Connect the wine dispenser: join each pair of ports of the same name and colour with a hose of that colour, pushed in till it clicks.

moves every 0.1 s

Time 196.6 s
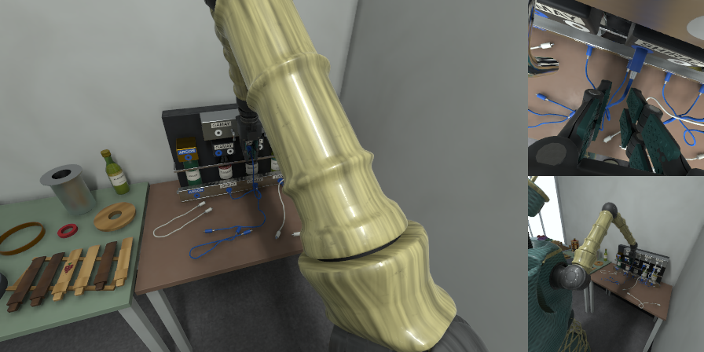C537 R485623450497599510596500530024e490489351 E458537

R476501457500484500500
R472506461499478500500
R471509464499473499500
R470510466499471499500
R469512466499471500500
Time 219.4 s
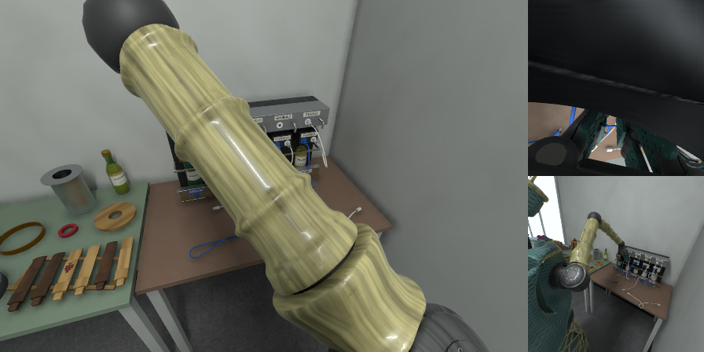C537 R466624458538589527587456524013e456508343 E458537

R501500497
R502500494
R503500491
R502500493
R500499496
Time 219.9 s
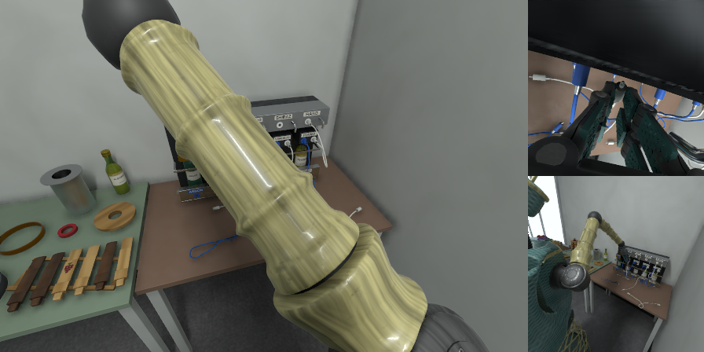C537 R466624455539589523587456524013e457506342 E458537

hold
hold
hold
hold
hold
R502498490
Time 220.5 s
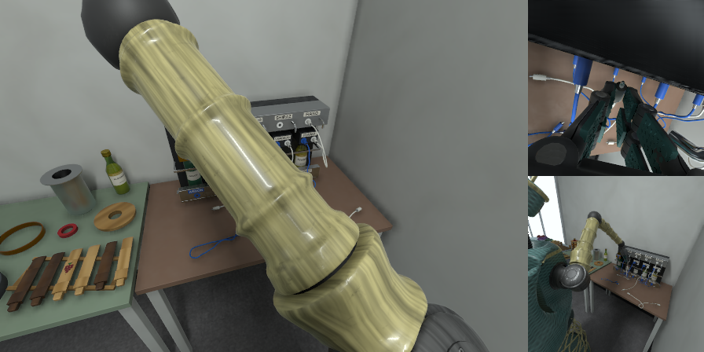C537 R466624454539589523587456524013e457506342 E458537

R505496479
R507492466499499500500
R508491456497496501500
R506493451494491502500
R501497451491487502500
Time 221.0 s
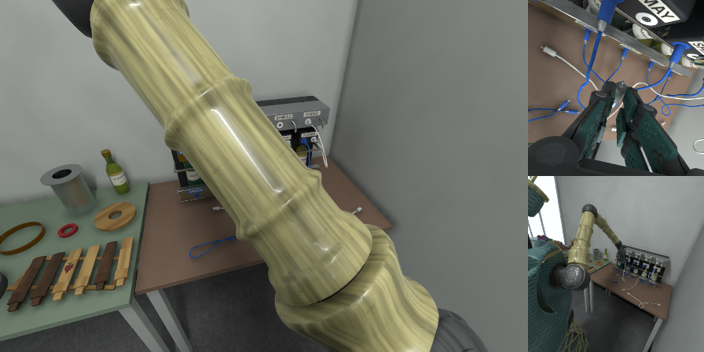C537 R470622435535591522585459532013e459493330 E458537

R493504455489484502500
R484510460487481502500
R475518469486479501500
R470524477486479500500
R468530484486479499500
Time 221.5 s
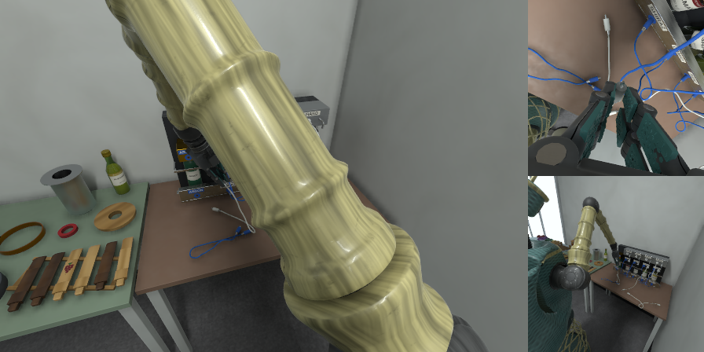C537 R460629416527595512568472568013e467486330 E458537

R468532489487478498500
R469535494487478497500
R469536497488478496500
R469538499488478495500
R469538501489478493500
